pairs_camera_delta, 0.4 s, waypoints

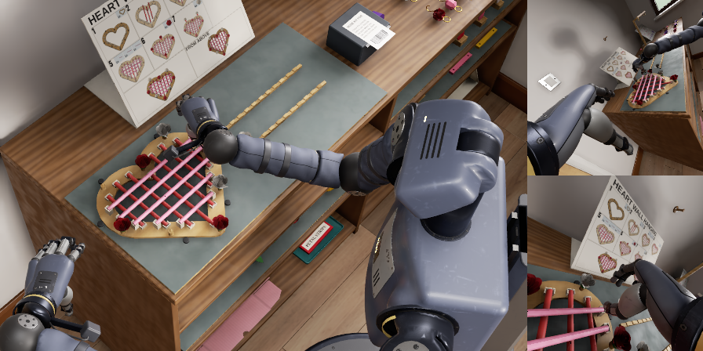R -176 -123 1937, -20 16 97, -31 -95 10, 40, tips 15 19 125, 23 75 125, 7 74 125, -10 40 66, -22 39 59. L -345 186 1507, 3 18 98, -10 98 -18, 96, tips 15 12 123, 21 -106 124, 4 -106 125, -13 -107 122, -28 -104 102. Camera 1621, 5 -56 -83

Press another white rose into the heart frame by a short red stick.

R: position x=+50 y=-21 z=+20 rotation rx=+2.3 ry=+6.8 rz=+11.3 grip=+1 thumb thumb_x=+0 thumb_y=+0 thumb_z=+0 index index_x=+0 index_y=+0 index_z=+0 middle middle_x=+0 middle_y=+0 middle_z=+0 ring ring_x=+0 ring_y=+0 ring_z=+0 little little_x=+0 little_y=+0 little_z=+0 | L: position x=-1 y=+0 z=+1 rotation rx=-0.3 ry=-0.4 rz=-0.4
